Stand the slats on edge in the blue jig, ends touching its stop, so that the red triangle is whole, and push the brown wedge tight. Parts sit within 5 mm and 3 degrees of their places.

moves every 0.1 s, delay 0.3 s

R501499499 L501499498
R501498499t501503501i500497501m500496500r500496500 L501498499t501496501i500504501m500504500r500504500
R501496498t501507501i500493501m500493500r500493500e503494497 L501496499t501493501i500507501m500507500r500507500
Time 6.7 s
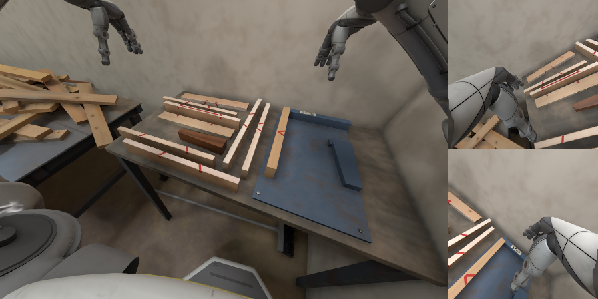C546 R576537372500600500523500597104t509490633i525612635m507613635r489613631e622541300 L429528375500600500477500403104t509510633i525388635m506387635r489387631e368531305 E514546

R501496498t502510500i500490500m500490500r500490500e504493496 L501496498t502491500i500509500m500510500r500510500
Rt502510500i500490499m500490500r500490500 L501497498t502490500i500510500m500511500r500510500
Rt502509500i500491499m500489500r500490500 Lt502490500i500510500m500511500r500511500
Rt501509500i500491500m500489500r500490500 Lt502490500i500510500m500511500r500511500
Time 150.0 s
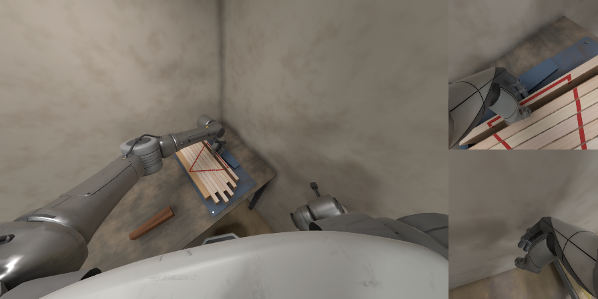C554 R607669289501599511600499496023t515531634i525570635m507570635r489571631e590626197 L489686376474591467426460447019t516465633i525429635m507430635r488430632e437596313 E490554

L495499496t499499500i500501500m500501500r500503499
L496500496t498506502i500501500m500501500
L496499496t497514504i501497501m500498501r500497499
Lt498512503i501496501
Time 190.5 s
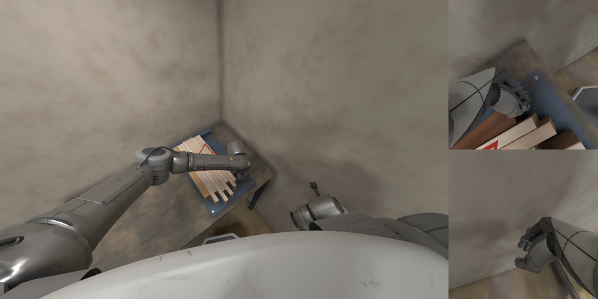C554 R606669290501599511600500496023t515531634i525570635m507570635r489571631e589626199 L522693343471590468426458448000t518455633i525445636m506446634r490445631e444603311 E490554

L487499517
hold
hold
hold
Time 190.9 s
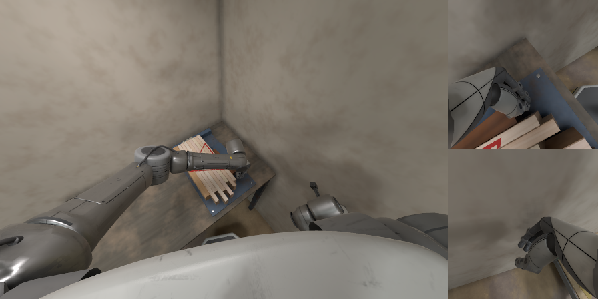C554 R606669290501599511600500496023t515531634i525570635m507570635r489571631e589626199 L521693344471590468426458448000t518455633i525445636m506446634r490445631e444602311 E490554

L488500515t500497500i499503499
hold
hold
L489499515
Lt500497499
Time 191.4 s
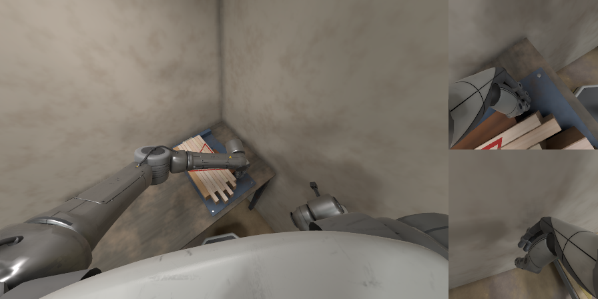C554 R606669290501599511600500496023t515531634i525570635m507570635r489571631e589626199 L521693345471590468426458448000t518455634i525445636m506446634r490446631e444602311 E490554

Lt500497499
Lt500498499i499502499r499499501
L491499512t500503500i500497500m501495501r499494501
L495499509t498513500i502486501m501487501r498483502
L501498504t497518500i500483500m500480501r499481500
L508496498t497516500i499484500m500483500
L514493491r498490499
L516486485m500497500r498491500
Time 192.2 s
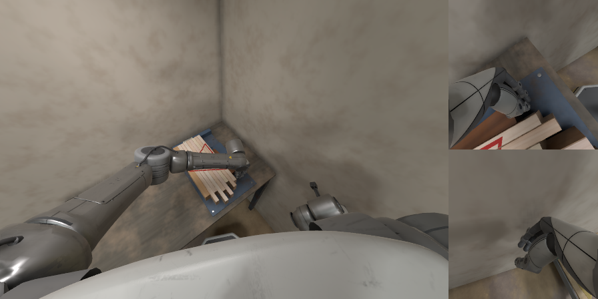C554 R607669290501599511600499496023t515531634i525570635m507570635r489571631e589626199 L521693345471590468427458447009t516462634i526437636m507437635r491438631e445602310 E490554

L514474485501500499500t500501500r499496500
L511463488502500498500
L507456491503500495500r500501500e482485510
L504454493505500492500e475485509
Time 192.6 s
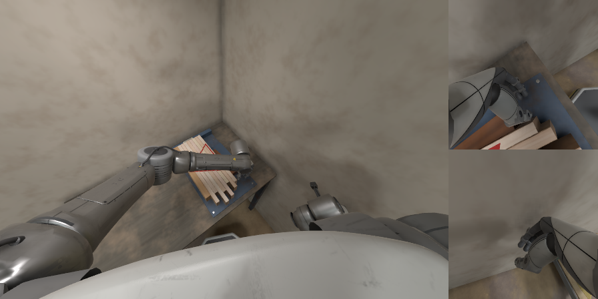C554 R607669289501599511600499496023t515531634i525570635m507570635r489571631e590626196 L528688339471590468427458446034t514475634i524424636m507424635r488422631e446601309 E490554

L501462495506500491500
L500473496505500493500
L500486496502500496500
hold
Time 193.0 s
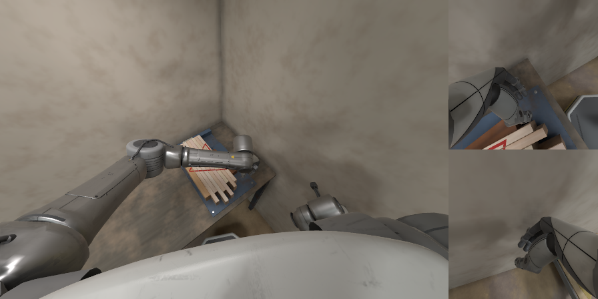C554 R607669289501599511600499496023t515531634i525570635m507570635r489571631e590626197 L531669337481595476424470443034t514475634i524424636m507424635r488423631e437596313 E490554

hold
hold
hold
L498499499
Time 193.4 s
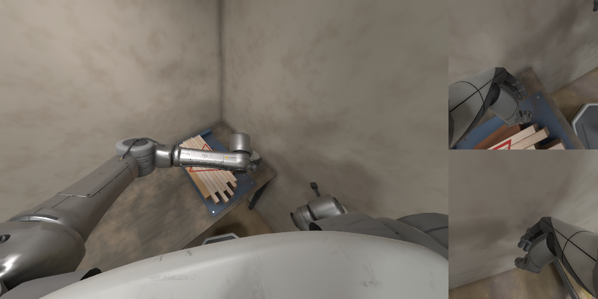C554 R607669289501599511600499496023t515531634i525570635m507570635r489571631e590626197 L532665336485596478423474442034t514475634i524424636m507424635r488423631e434596313 E490554

hold
hold
hold
hold
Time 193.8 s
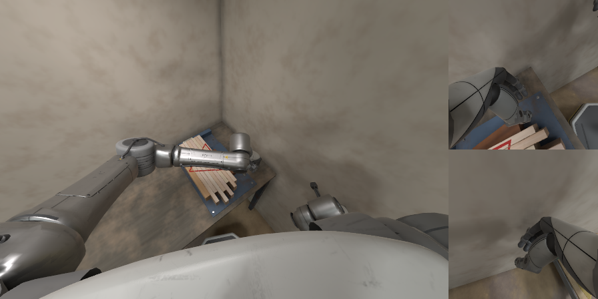C554 R607669289501599511600499496023t515531634i525570635m507570635r489571631e590626197 L531665336484596477423474442034t514475634i524424636m507424635r488423631e434596313 E490554

hold
hold
hold
hold
